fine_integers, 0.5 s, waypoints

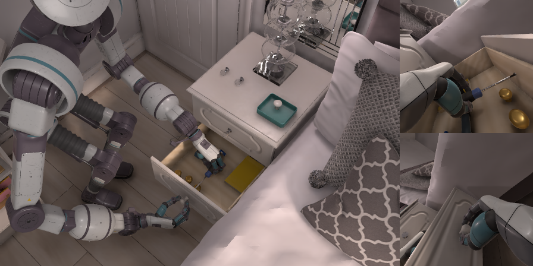R 493 -170 360, 45 89 -1, 88 -45 -11, 24, tips 22 35 153, 33 78 154, 9 80 154. L 589 22 374, 23 -11 -97, -88 39 -26, 25, tips 21 -33 153, 33 -77 154, 9 -80 154. Base. Camera 793 -896 2018, -15 55 -82, 97 23 -3
49290,-17012,36025,-15812,-8513,-14644,2393,2205,3474,15305,3349,7844,15435,869,7969,15386,58885,2221,37397,-16285,25075,-3355,2479,2071,-3349,15320,3256,-7740,15436,886,-7997,15406,0,0,0

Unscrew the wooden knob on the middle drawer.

49335,-17078,35948,-11394,-18034,-21364,637,2552,7192,13865,3076,5961,14805,764,6149,14658,58795,2013,37460,-16297,25078,-3370,1007,2553,-7257,13818,3136,-6046,14844,790,-6220,14635,1,-19,0
